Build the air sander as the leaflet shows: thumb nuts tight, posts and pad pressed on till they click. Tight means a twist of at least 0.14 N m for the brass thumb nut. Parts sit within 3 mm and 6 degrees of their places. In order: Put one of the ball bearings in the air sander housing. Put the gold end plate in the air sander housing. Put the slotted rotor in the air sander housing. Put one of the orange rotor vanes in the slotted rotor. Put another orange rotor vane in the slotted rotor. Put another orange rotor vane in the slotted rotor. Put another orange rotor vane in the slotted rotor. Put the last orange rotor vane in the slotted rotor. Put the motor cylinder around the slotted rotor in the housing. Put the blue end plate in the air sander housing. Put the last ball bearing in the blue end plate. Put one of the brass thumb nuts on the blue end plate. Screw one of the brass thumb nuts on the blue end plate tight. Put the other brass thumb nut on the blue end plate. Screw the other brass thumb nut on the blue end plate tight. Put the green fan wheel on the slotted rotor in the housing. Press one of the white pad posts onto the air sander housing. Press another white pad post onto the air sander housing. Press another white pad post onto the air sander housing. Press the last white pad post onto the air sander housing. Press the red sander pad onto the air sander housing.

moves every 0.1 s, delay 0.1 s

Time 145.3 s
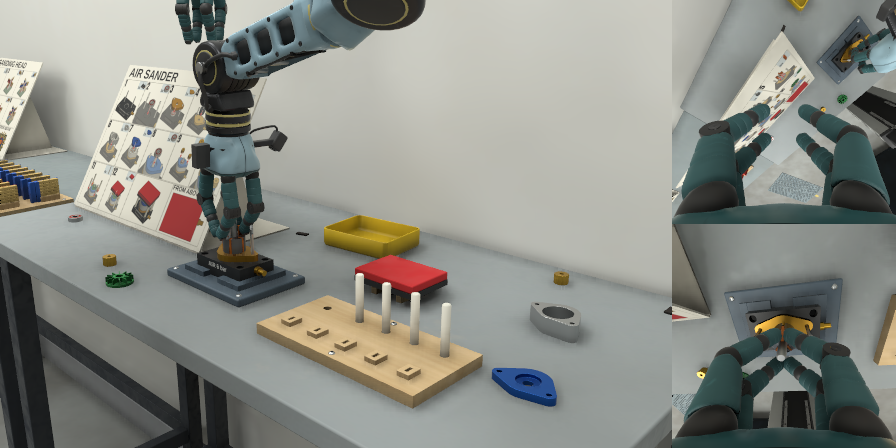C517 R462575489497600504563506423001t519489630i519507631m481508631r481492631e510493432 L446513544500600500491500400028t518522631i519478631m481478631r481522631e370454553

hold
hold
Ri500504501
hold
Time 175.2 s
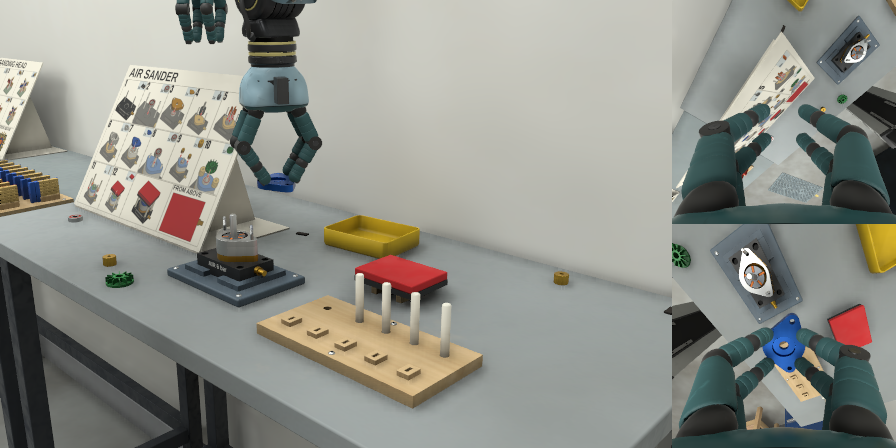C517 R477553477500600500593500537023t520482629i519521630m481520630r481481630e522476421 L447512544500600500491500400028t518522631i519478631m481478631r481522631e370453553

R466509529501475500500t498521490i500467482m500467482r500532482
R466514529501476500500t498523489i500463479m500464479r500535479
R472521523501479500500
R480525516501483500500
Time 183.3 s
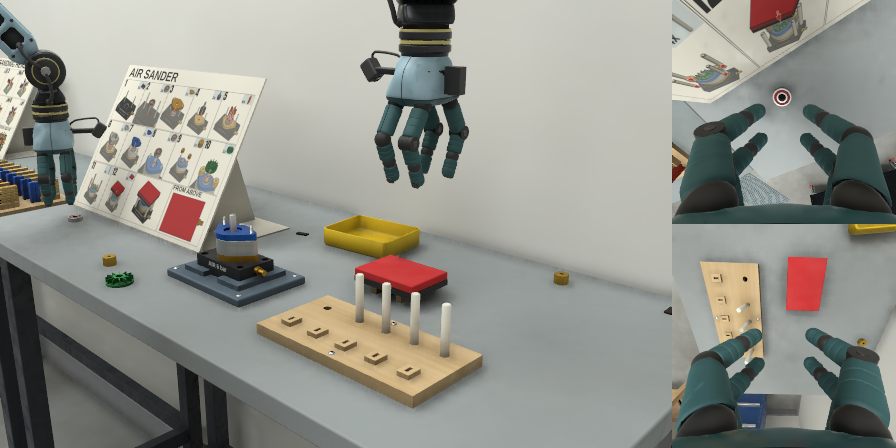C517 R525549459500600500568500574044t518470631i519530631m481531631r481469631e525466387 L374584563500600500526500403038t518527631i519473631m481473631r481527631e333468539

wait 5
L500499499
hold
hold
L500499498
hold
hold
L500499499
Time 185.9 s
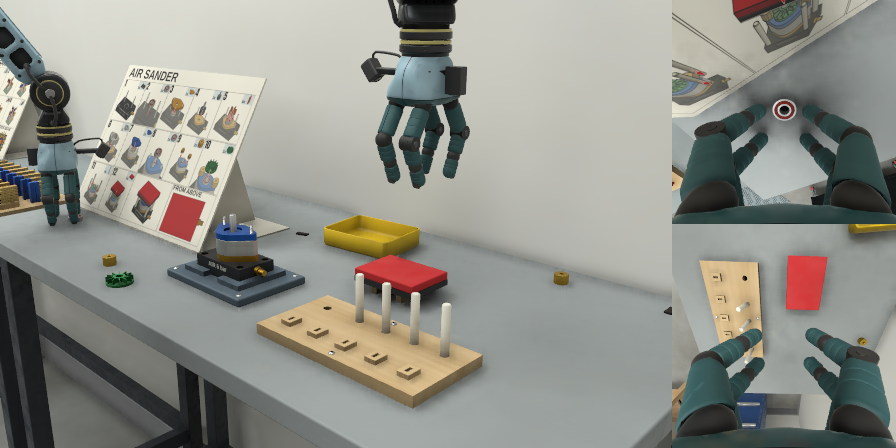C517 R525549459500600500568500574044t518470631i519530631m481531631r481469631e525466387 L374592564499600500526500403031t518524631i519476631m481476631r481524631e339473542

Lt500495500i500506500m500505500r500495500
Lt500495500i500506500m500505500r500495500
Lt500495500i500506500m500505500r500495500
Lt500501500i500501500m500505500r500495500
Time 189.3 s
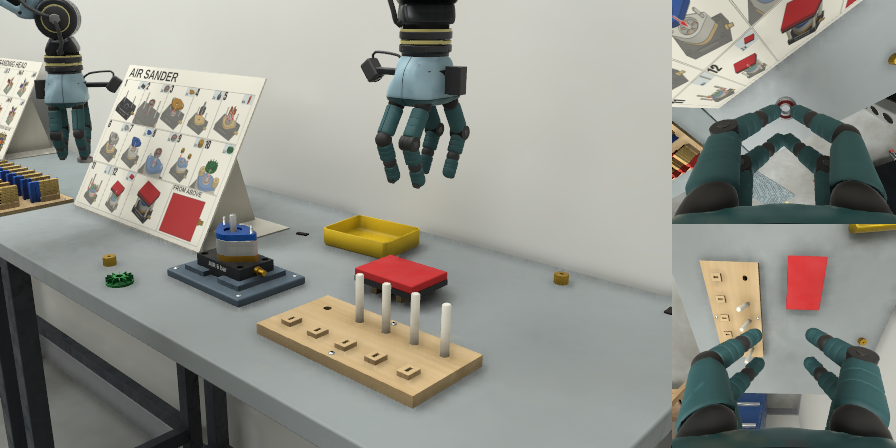C517 R525549459500600500568500574044t518470631i519530631m481531631r481469631e525466388 L390559551500600500517500401008t519514629i519489629m481495630r481505630e328464535

L555491450499507500500
L555493449499507499500e548513531
L555494449499506499500
L555494449500506499500
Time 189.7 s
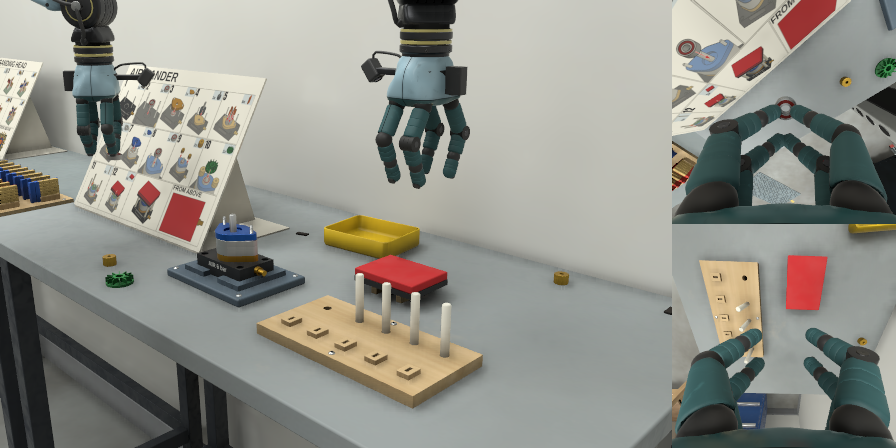C517 R525549459500600500568500574044t518470631i519530631m481531631r481469631e525466388 L408556535499600500510500400008t519514629i519489629m481495630r481505630e342469545

L554494449500507500500
L555494449500507500500
L555494449499507500500
L555494449499506499500
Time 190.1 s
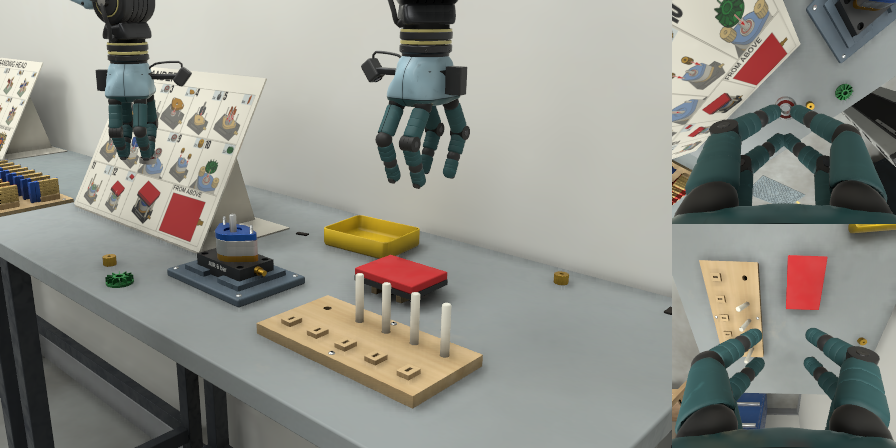C517 R525549459500600500568500574044t518470631i519530631m481531631r481469631e525466387 L426555519499600500502500400008t519514629i519489629m481495630r481505630e366474552

L554495449499506499500
L554497449500505499500e576514488
L552503451500505499500e572514481
L548510455500504499500e564515476
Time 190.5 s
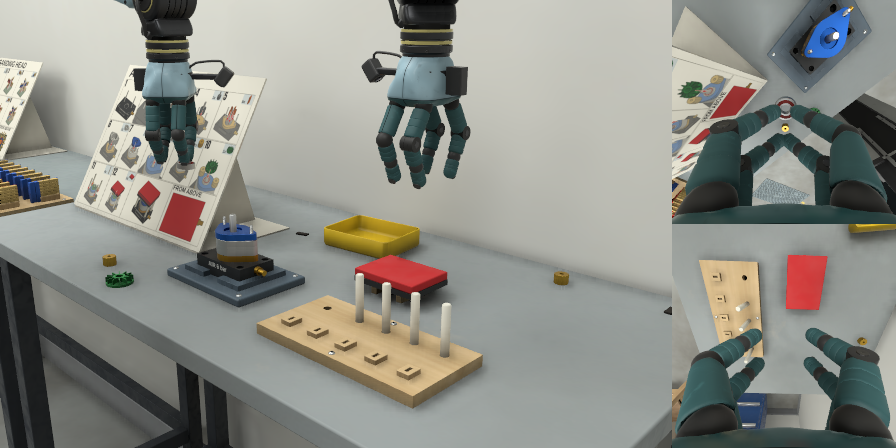C517 R525549459500600500568500574044t518470631i519530631m481531631r481469631e525466387 L444554502498600500496500400008t519514629i519489629m481495630r481505630e391480549

L539518463e549516476
L527525474499502498500
L515526485499502498500
L505522494
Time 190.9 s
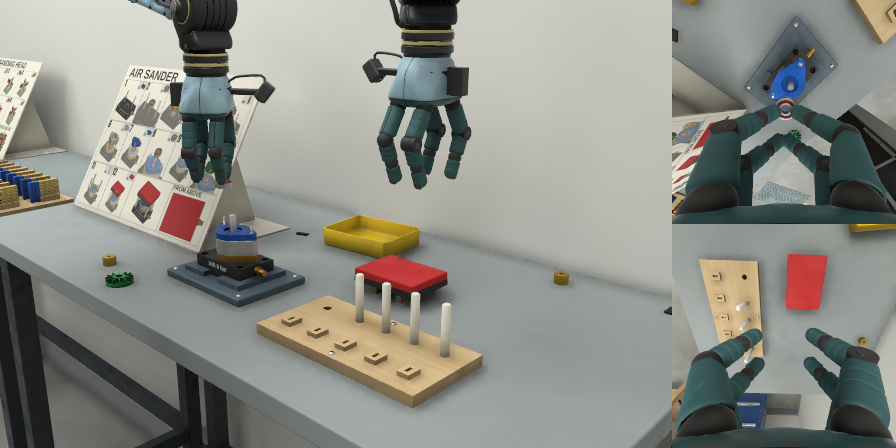C517 R525549459500600500568500574044t518470631i519530631m481531631r481469631e525466387 L457559491499600500493500400008t519514629i519489629m481495630r481505630e405485542

L500515499500501499500
hold
hold
L498501500
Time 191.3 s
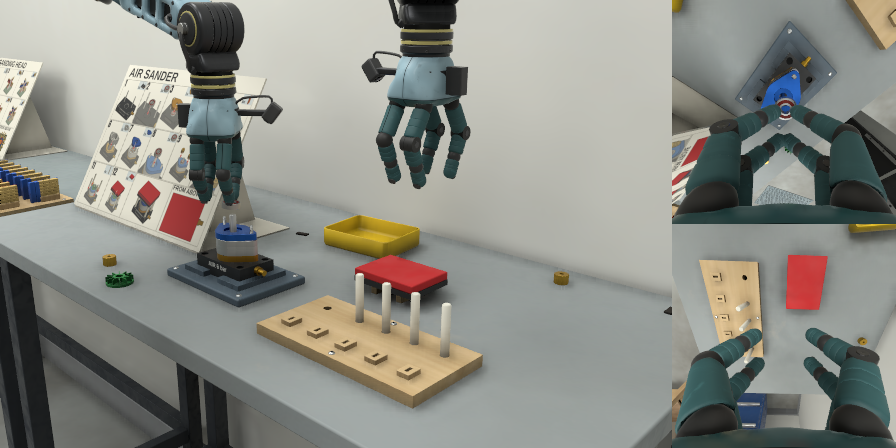C517 R525549459500600500568500574044t518470631i519530631m481531631r481469631e525466387 L458564490499600500491500400008t519514629i519489629m481495630r481505630e406487540

hold
hold
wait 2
L498500501
L498500501
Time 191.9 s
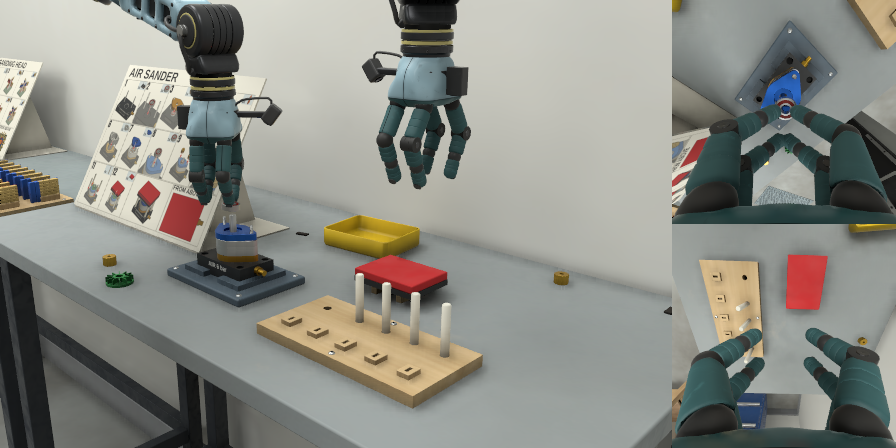C517 R525549459500600500568500574044t518470631i519530631m481531631r481469631e525466387 L458565490500600500491500400008t519514629i519489629m481495630r481505630e405487541

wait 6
L498500501500500497500
L498501501500500493500
L498502501500500492500
L498503501500500494500
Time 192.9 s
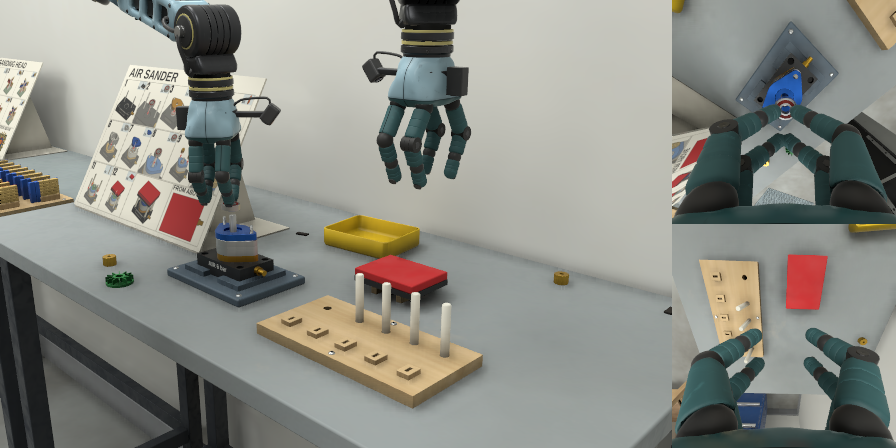C517 R525549459500600500568500574044t518470631i519530631m481531631r481469631e525466387 L458565490503600500491500400008t518514629i519489629m481495630r481505630e403487542

L498504501
L499505500
L499506500
L499507500
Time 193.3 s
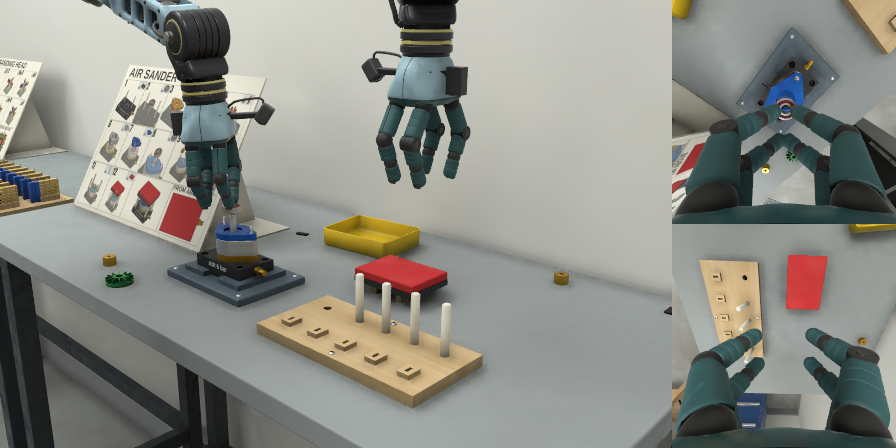C517 R525549459500600500568500574044t518470631i519530631m481531631r481469631e525466387 L458566490507600500491500400008t518514629i519489629m481495630r481505630e402488542

L499507500
L498507500
L498507500
L498507500
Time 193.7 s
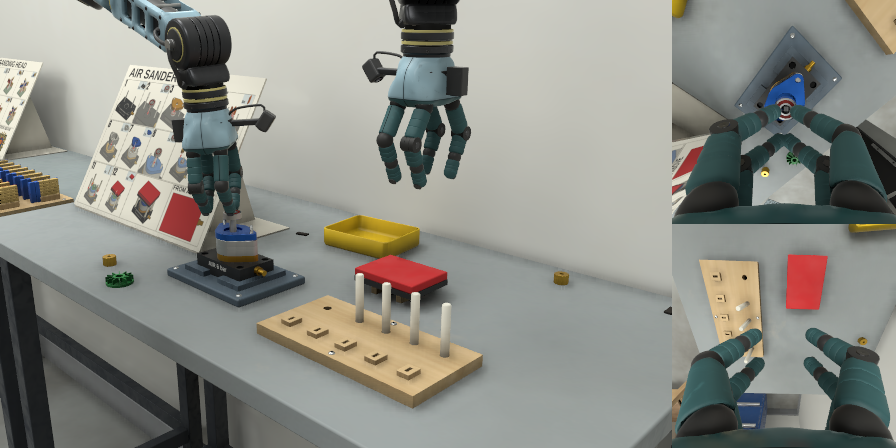C517 R525549459500600500568500574044t518470631i519530631m481531631r481469631e525466387 L458569491507600500491500400008t519514629i519489629m481495630r481505630e402489541

L498507500
L499507500
L499507500
L499507500
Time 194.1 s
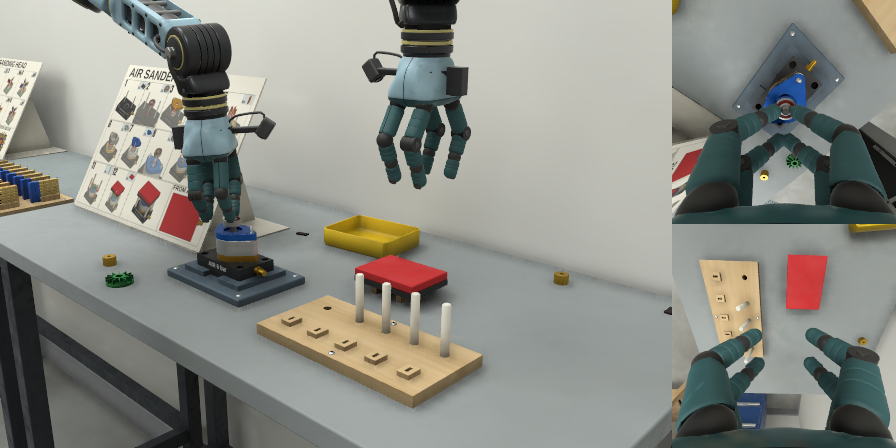C517 R525549459500600500568500574044t518470631i519530631m481531631r481469631e525466387 L458571490507600500491500400008t518514629i519489629m481495630r481505630e402490541

L498506500
L498505500
hold
L499502500
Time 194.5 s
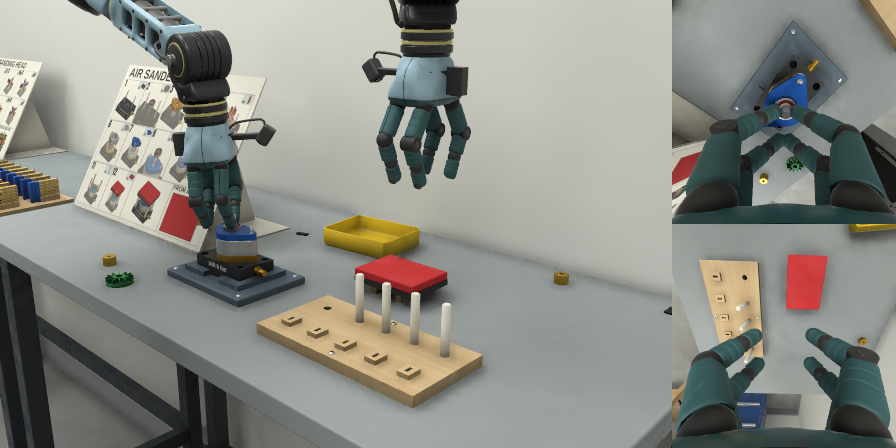C517 R525549459500600500568500574044t518470631i519530631m481531631r481469631e525466387 L458573491507600500491500400008t519514629i519489629m481495630r481505630e402491540

hold
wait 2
Lt500492497i500514493m500515491r500485491
Lt500498499i500504498m500502497r500498497
Lt500505501i500493501m500489501r500511501
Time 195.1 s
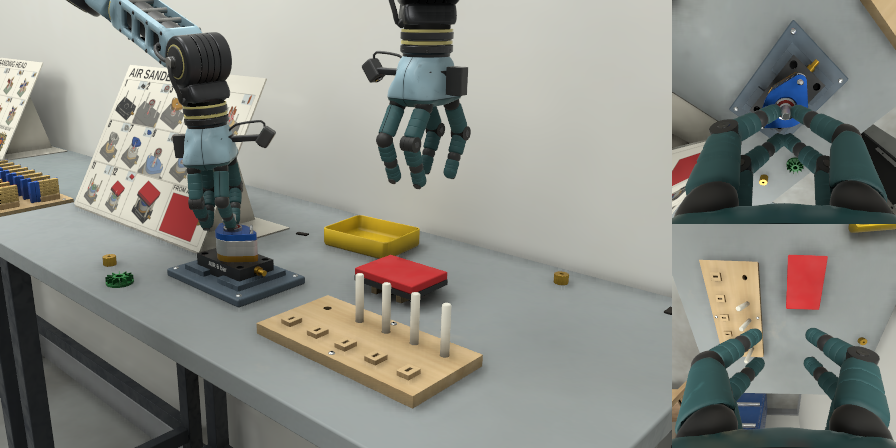C517 R525549459500600500568500574044t518470631i519530631m481531631r481469631e525466387 L458574491507600500491500400009t518514629i519489629m481494629r481506629e402491540

Lt500507502i500490502m500485502r500515502
Lt500508502i500488502
Lt500507502
Lt500505501i500497500m500496500r500504500
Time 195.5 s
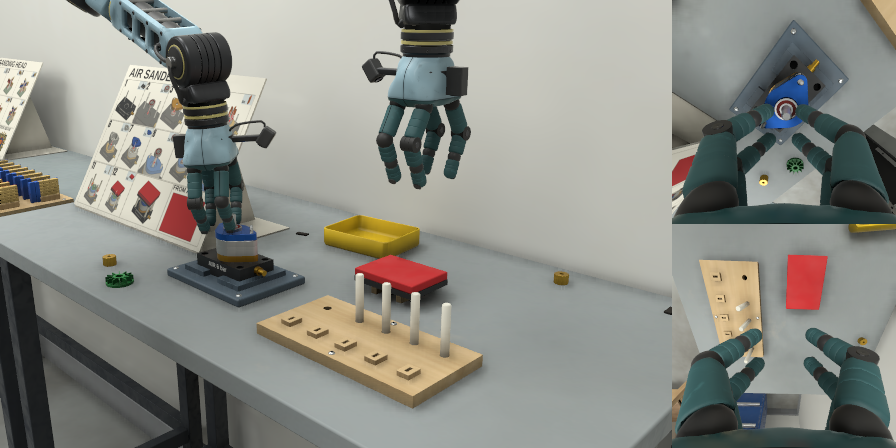C517 R525549459500600500568500574044t518470631i519530631m481531631r481469631e525466387 L458574491507600500491500400026t518521631i519479631m481481631r481519631e402491540

Lt500501500
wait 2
L498492500t500503500i500497500m500497500r500503500
L498484500
L496474500t500502500
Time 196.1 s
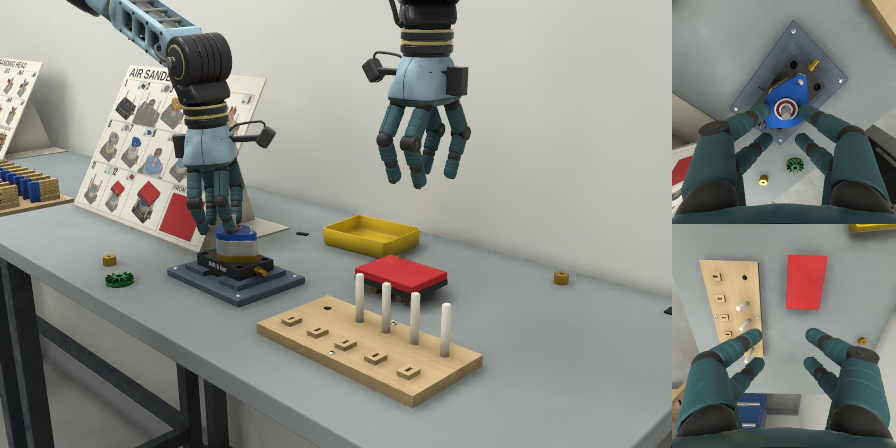C517 R525549459500600500568500574044t518470631i519530631m481531631r481469631e525466387 L458573490507600500491500400030t518524631i519478631m481478631r481522631e402490541

L493469502i500499500
L481471505500499501500t500499500m500499500
L468479509
L451491515500498502500
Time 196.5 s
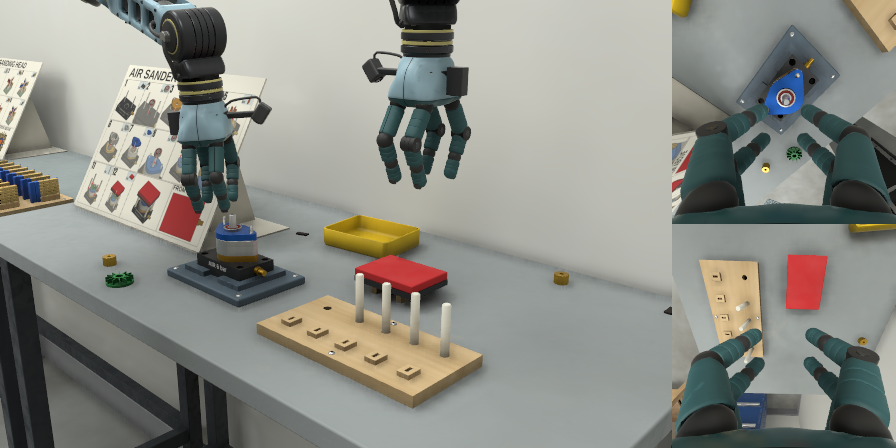C517 R525549459500600500568500574044t518470631i519530631m481531631r481469631e525466387 L455564491507600500492500400032t518525631i519476631m481476631r481524631e398486545

L437501519500497502500
L426507522500496503500
L421511523500496504500
L421514522500496504500
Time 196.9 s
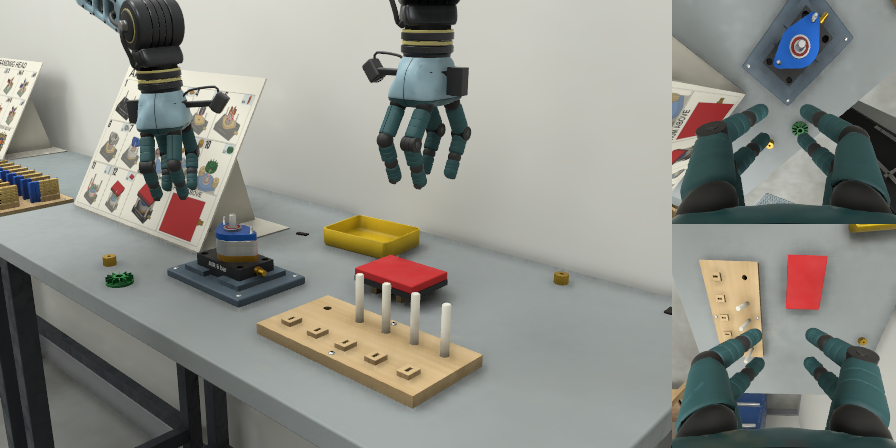C517 R525549459500600500568500574044t518470631i519530631m481531631r481469631e525466387 L435563498506600500495500400032t518524631i519476631m481476631r481524631e379483550

L427518521500496504500
L440525517500497503500
L454533513500498503500
L471537507
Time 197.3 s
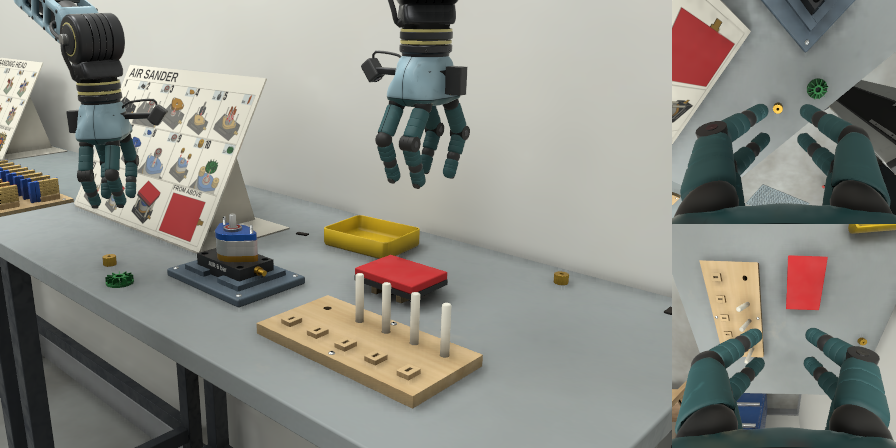C517 R525549459500600500568500574044t518470631i519530631m481531631r481469631e525466387 L413570504502600500499500400032t518524631i519476631m481476631r481524631e359481549

L484536504500499502500
L493529501e509510499
L497520500
L498511499
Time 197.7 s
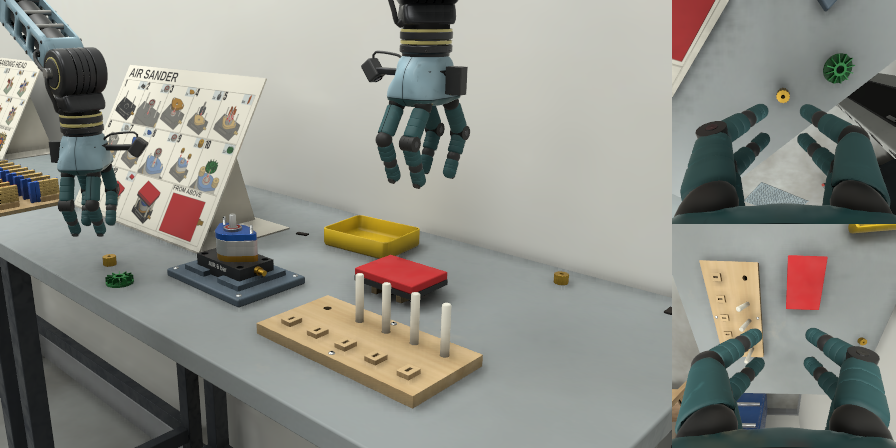C517 R525549459500600500568500574044t518470631i519530631m481531631r481469631e525466388 L407581506500600499500499400032t518524631i519476631m481476631r481524631e360484548

hold
hold
hold
hold
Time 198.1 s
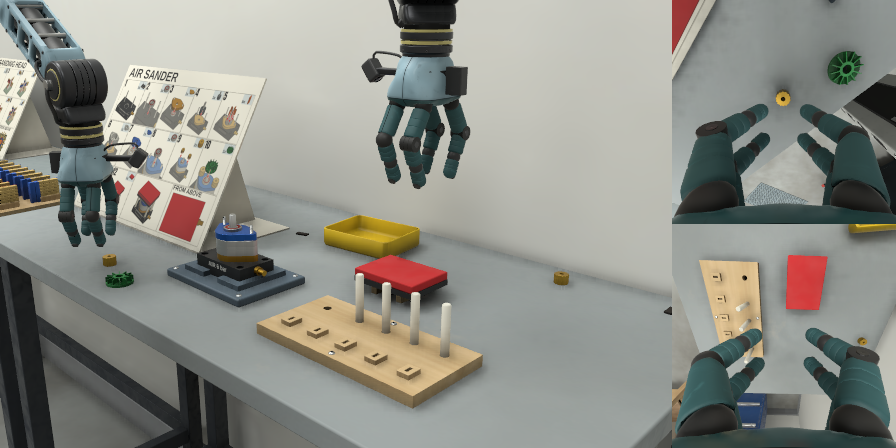C517 R525549459500600500568500574044t518470631i519530631m481531631r481469631e525466387 L407583506500600500500500400032t518524631i519476631m481476631r481524631e360484548

hold
hold
L500500499
L501500499
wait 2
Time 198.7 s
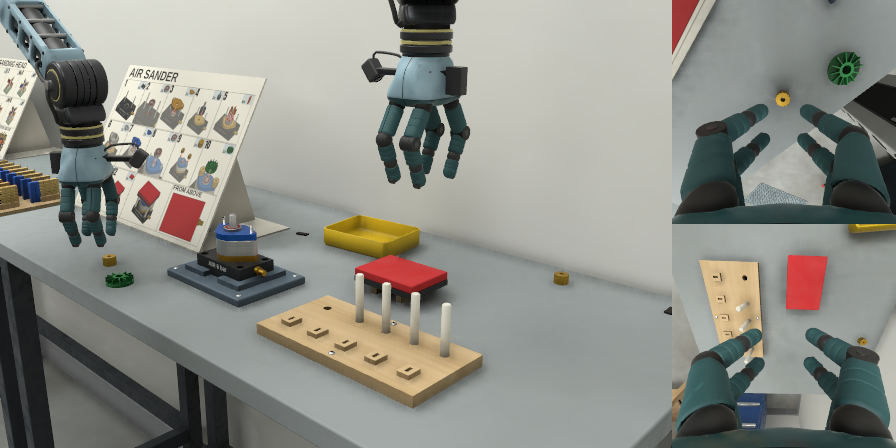C517 R525549459500600500568500574044t518470631i519530631m481531631r481469631e525466387 L408583506500600500500500400032t518524631i519476631m481476631r481524631e361485548

hold
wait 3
L499506500
L499513500
L499520500501500500500
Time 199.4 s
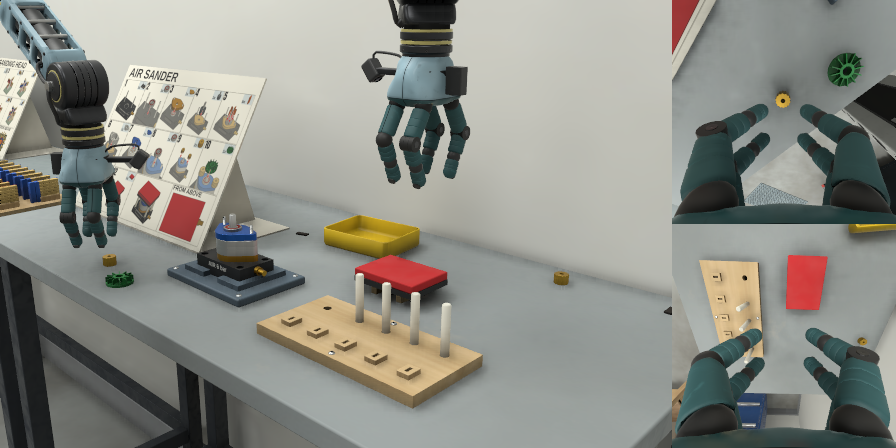C517 R525549459500600500568500574044t518470631i519530631m481531631r481469631e525466387 L408585506500600500500500400032t518524631i519476631m481476631r481524631e361485548

L499522500
L499519500
L499514500
L499508500
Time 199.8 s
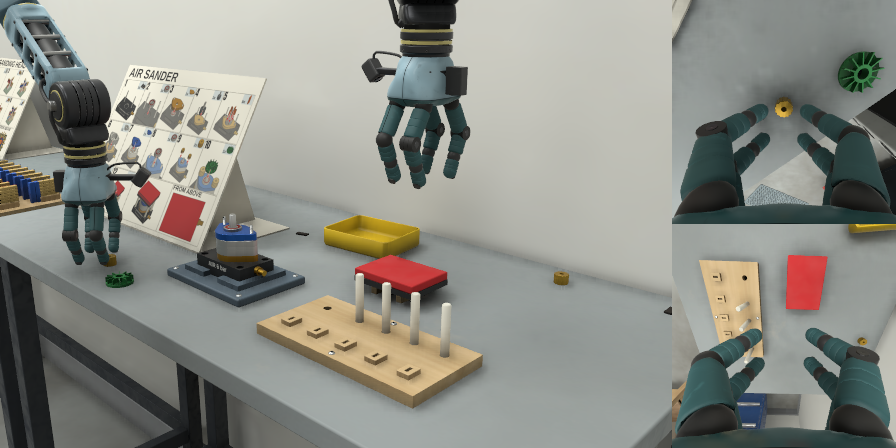C517 R525549459500600500568500574044t518470631i519530631m481531631r481469631e525466387 L408591506500600500500500400032t518524631i519476631m481476631r481524631e364489547

hold
hold
Lt500495500i500505500m500505500r500495500
hold
Lt500495500m500505500r500495500
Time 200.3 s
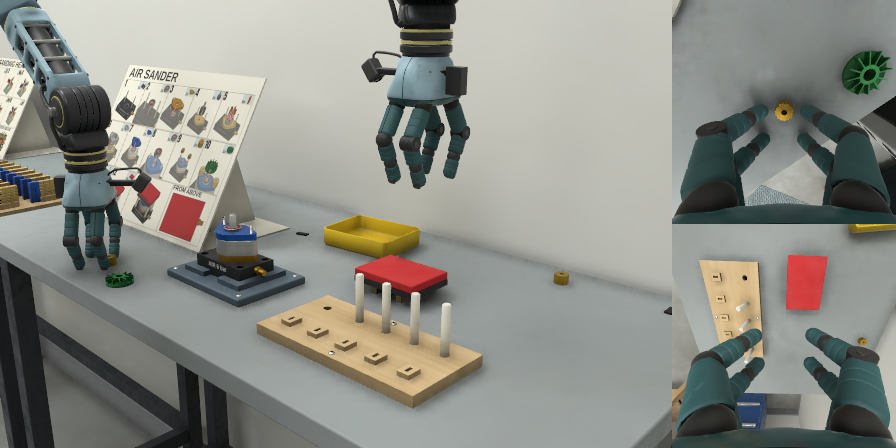C517 R525549459500600500568500574044t518470631i519530631m481531631r481469631e525466387 L408592506500600500500500400028t518522631i519478631m481478631r481522631e364489547

Lt500495500i500505500m500505500r500495500
Lt500495500i500505500m500505500r500495500
Lt500495500m500505500r500495500
Lt500499500i500502500m500505500r500495500
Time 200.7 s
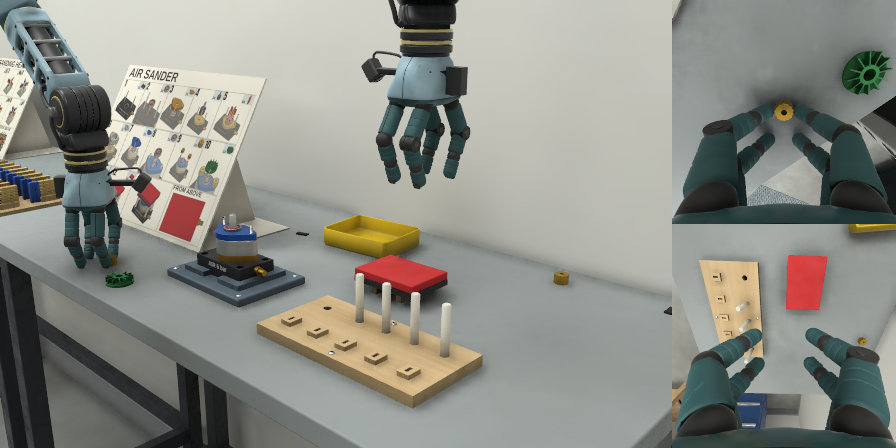C517 R525549459500600500568500574044t518470631i519530631m481531631r481469631e525466387 L408592506500600500500500400017t518516631i519483631m481484631r481516631e364489547

Li500499500m500505500r500495500
Lm500505500r500495500
Lm500505500r500495500
Lm500505500r500495500
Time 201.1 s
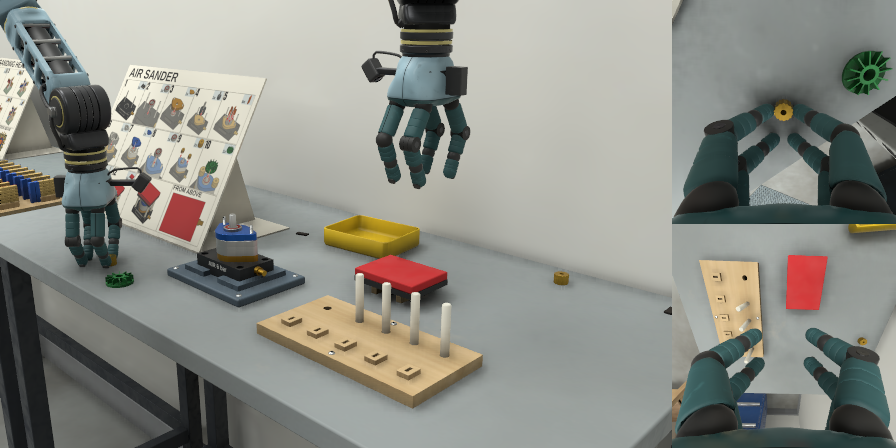C517 R525549459500600500568500574044t518470631i519530631m481531631r481469631e525466387 L408592506500600500500500400018t518516631i519482631m481489631r481511631e364489547

Li500501500m500505500r500495500
Lt500499500m500501500r500499500
Lt500494498i500508497m500506497r500494497
Lt500491497i500514495m500511494r500489494
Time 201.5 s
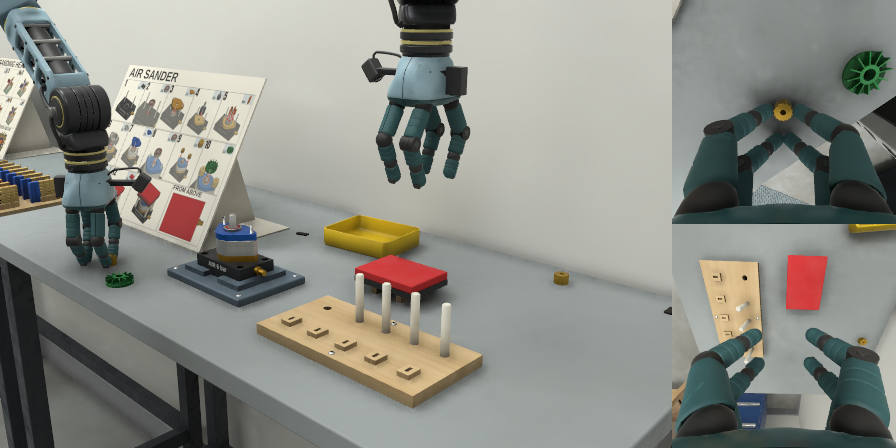C517 R525549459500600500568500574044t518470631i519530631m481531631r481469631e525466387 L408592506500600500500500400017t518515631i519482631m481493631r481507631e364489547

Lt500489495i500517493m500515492r500485492
hold
Lt500490496
Li500517494
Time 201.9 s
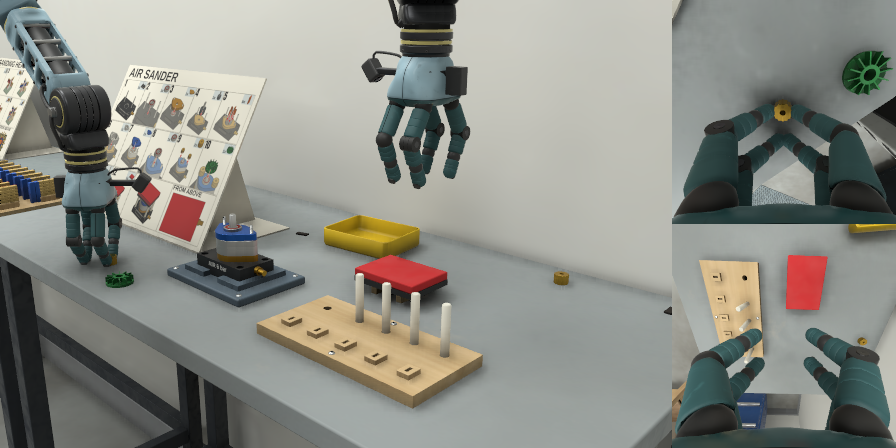C517 R525549459500600500568500574044t518470631i519530631m481531631r481469631e525466387 L408592506500600500500500400014t518514630i519483631m481494630r481505630e364489547

hold
hold
L499492499
L500483499
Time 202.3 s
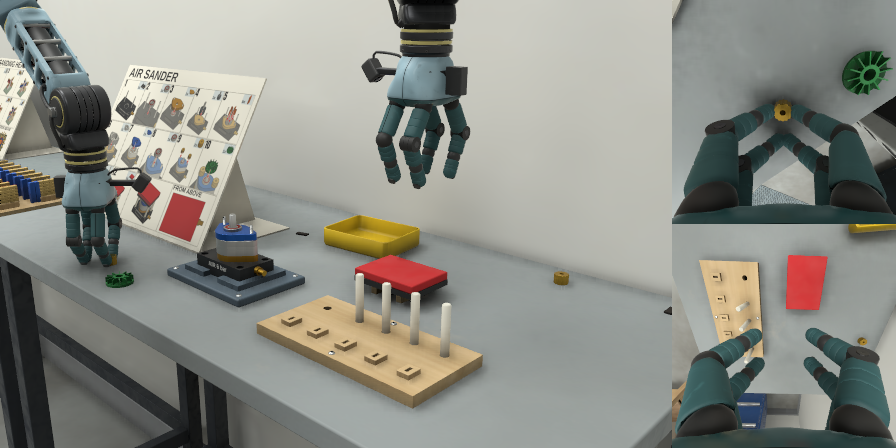C517 R525549459500600500568500574044t518470631i519530631m481531631r481469631e525466387 L408592506500600500500500400014t518514630i519484631m481494630r481505630e364489547

L501468499
L504457498500499500500
L510447497
L518444495
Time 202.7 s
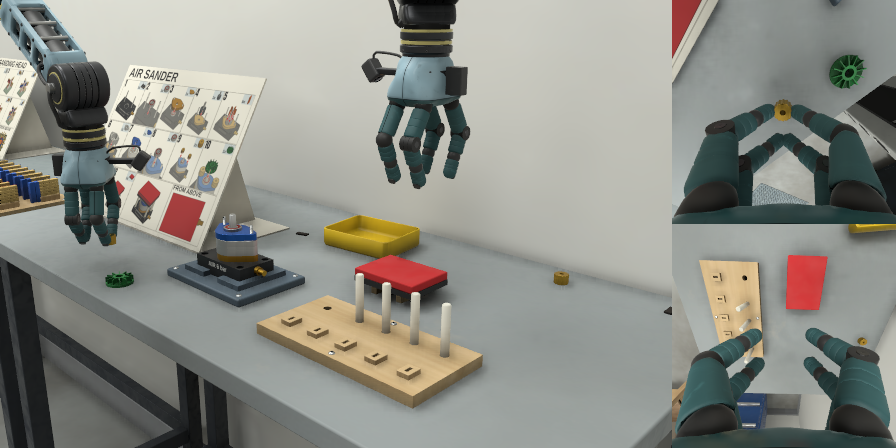C517 R525549459500600500568500574044t518470631i519530631m481531631r481469631e525466387 L409579506500600500501500400014t518514630i519484631m481494630r481505630e360484548

L530452492500499500500e520487508
L540464490500499501500
L552477488500498501500
L561484486
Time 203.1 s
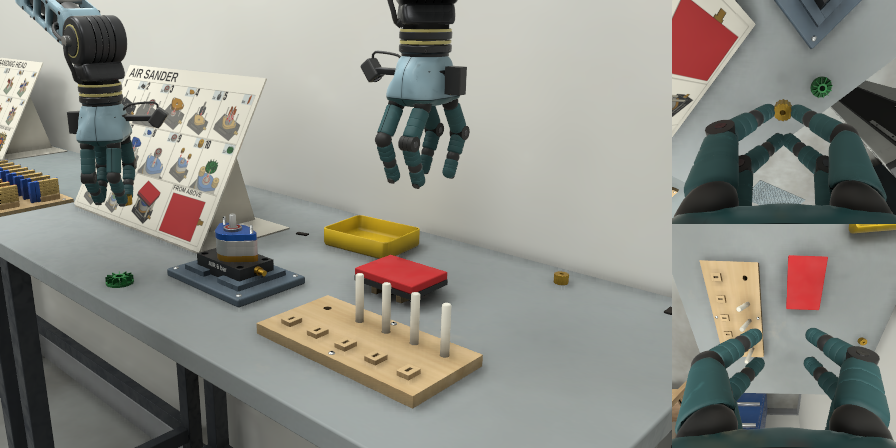C517 R525549459500600500568500574044t518470631i519530631m481531631r481469631e525466387 L420566503500600501502501400014t518514630i519484631m481494630r481505630e369481551

L566487484499498500500
L567489483
L562493484
L554499486500499499500
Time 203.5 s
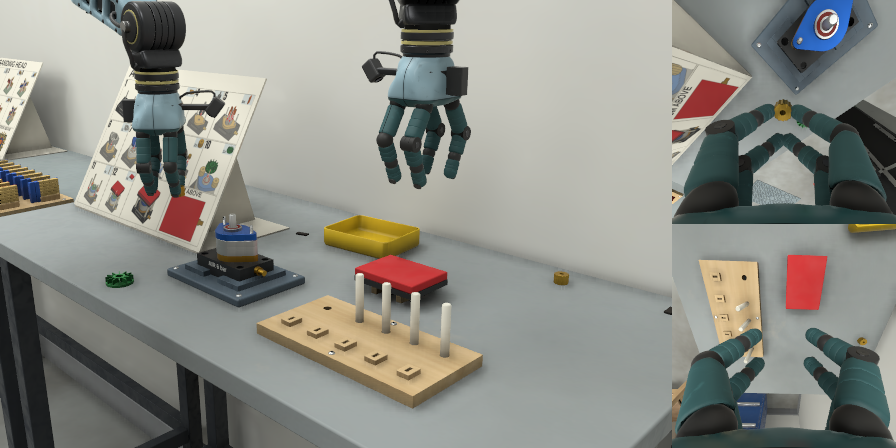C517 R525549459500600500568500574044t518470631i519530631m481531631r481469631e525466387 L442563499499600500504500400014t518514630i519484631m481494630r481505630e389484548

L540508490
L526516493
L513519497
L504517499
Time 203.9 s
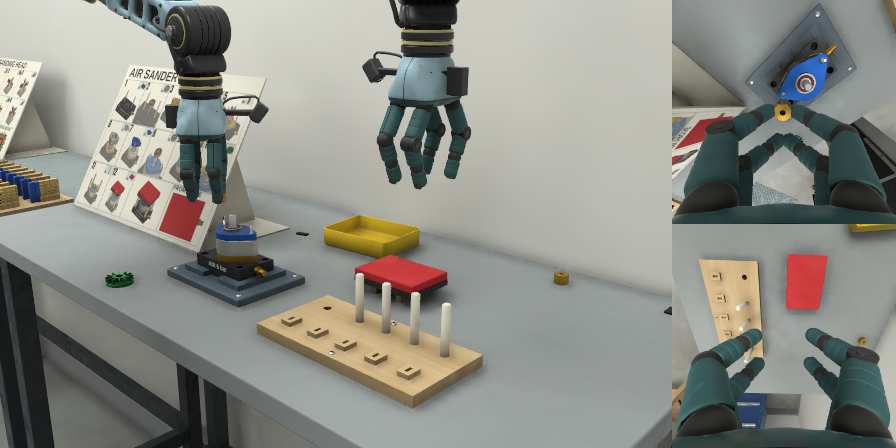C517 R525549459500600500568500574044t518470631i519530631m481531631r481469631e525466387 L454567496499600500504500400014t518514630i519484631m481494630r481505630e399487544

hold
hold
hold
hold
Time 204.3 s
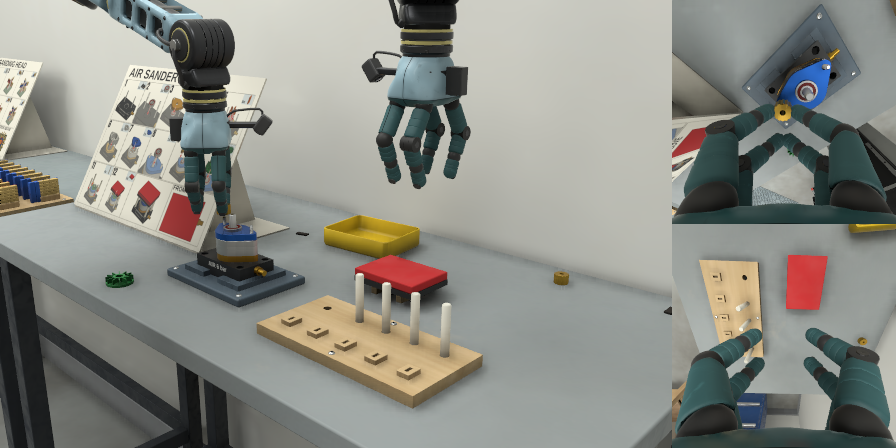C517 R525549459500600500568500574044t518470631i519530631m481531631r481469631e525466387 L454569496500600500504500400014t518514630i519484631m481494630r481505630e400488543

L499500500
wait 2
L498500500
hold
L497501500501500500500t500491497i500517492
L498502500
L498503500
L499505500
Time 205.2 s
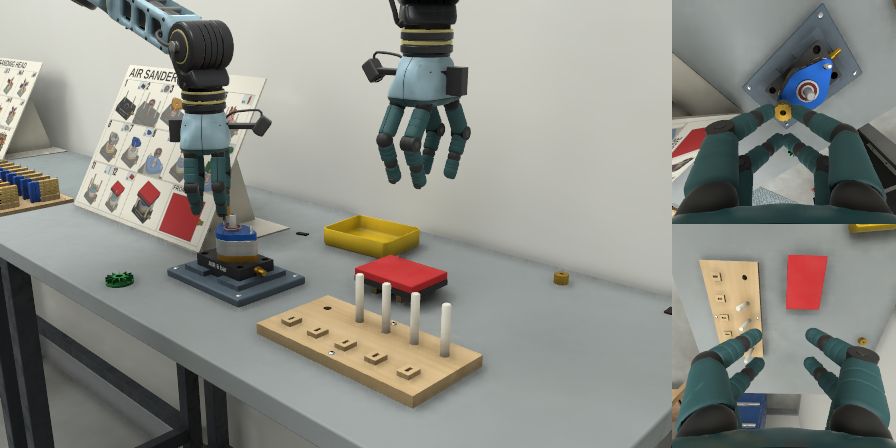C517 R525549459500600500568500574044t518470631i519530631m481531631r481469631e525466387 L454570496500600501504501400014t518514631i519484631m481494630r481505630e400489543

L499506500
L499507500
L498506500
L498504500
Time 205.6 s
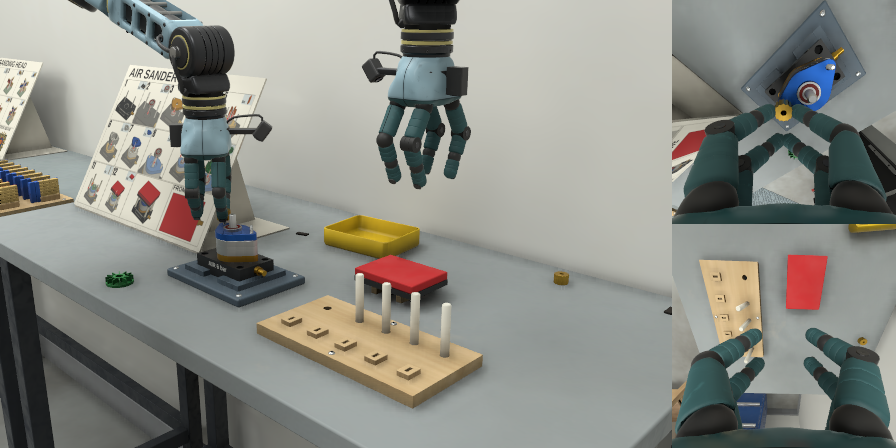C517 R525549459500600500568500574044t518470631i519530631m481531631r481469631e525466387 L454572496499600501504501400014t518515631i519484630m481494630r481505630e400490542

L498502500
hold
L498499500
hold
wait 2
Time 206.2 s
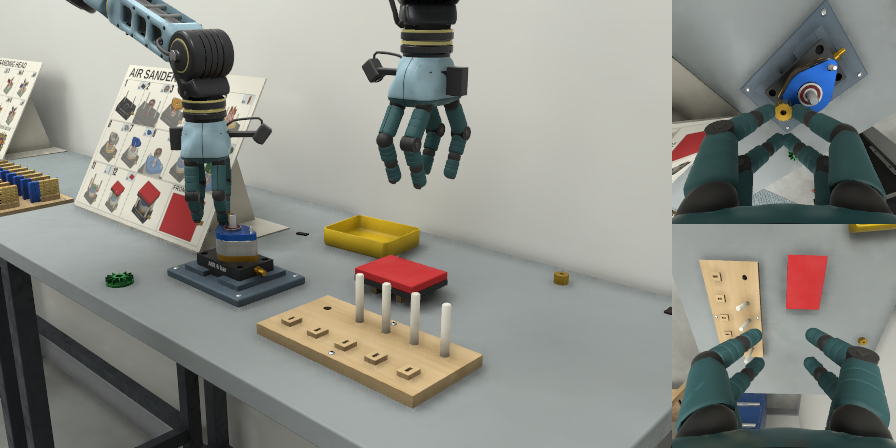C517 R525549459500600500568500574044t518470631i519530631m481531631r481469631e525466387 L454572496500600501504501400014t519514631i519484630m481494630r481505630e400490542

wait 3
L499500500
hold
L498500500
L497500500
hold
L498500499
hold
L499501499
L499501500
